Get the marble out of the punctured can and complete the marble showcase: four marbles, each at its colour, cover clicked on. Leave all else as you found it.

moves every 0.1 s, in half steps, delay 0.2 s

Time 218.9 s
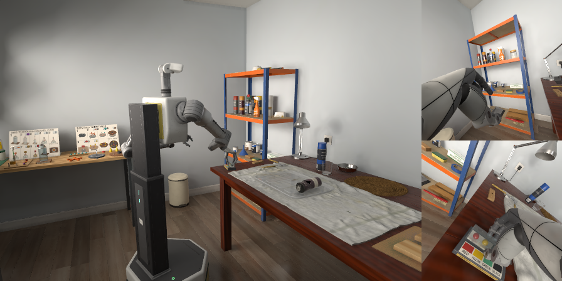C511 R539651797501600500597500525026t515529633i524570635m506570634r489570631e520579704 L453612825567571523470554421031t513482634i516416635m507453580r489457571e342607745

R499486496t505541483r500494498
Rt505541483m500489496
Rt505541482
Rt505541482
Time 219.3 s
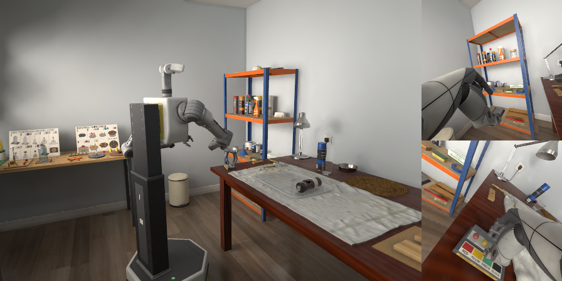C511 R539651797500600499597500525026t515529634i524571635m506571635r488570631e521579703 L453612826567571523470554421031t513482634i516416635m507453580r489457571e341607745

Rt505541482
Rt505541482
R500494498500498500500t505541482m499488495
R500498498t505541482
R499504496t504533488i499481494m500490497r500495499
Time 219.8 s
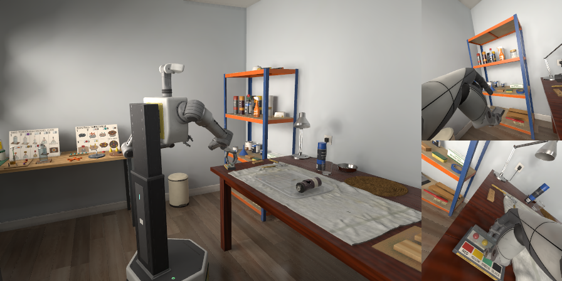C511 R539650797500600500597500525026t515529634i524571635m506571635r488570631e521579703 L453612826567571523470554421031t513482634i516416635m507453580r489457571e341607745

R499504496t501513497i500492498m501496499r500498500
R499500496t500499500i499500500m501500500r500501500
Ri499501500m500501500
hold
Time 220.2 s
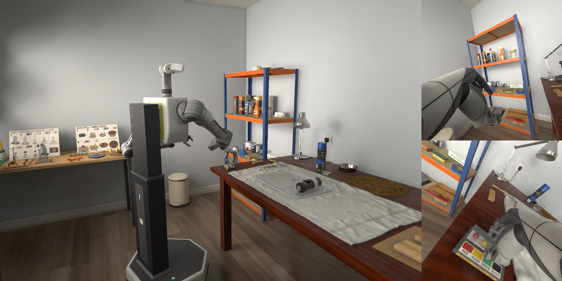C511 R539651797501600500597500525028t515528634i524572635m507572635r488571632e521580703 L453612825567571523470554421031t513482634i516416635m507453580r489457571e341607745

Rt500500499i500501500m500501500r500501500
Rt500498500i500502500m500503500r500503500
Rt499494500i500506500m500507500r500508500
Rt499491500i501509500m500509500r500510500
Rt499493500i501508500m500508500r500509500
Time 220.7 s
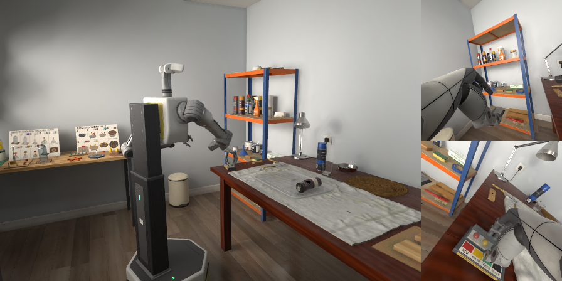C511 R539651797500600499597500525036t514524634i524576636m507576635r488575632e521580703 L453612825567571523470554421031t513482634i516416635m507453580r489457571e341607745

Ri501504500m500504500
hold
R500496498
R500480498
R499460496t500499500i500501500m500501500r501501500
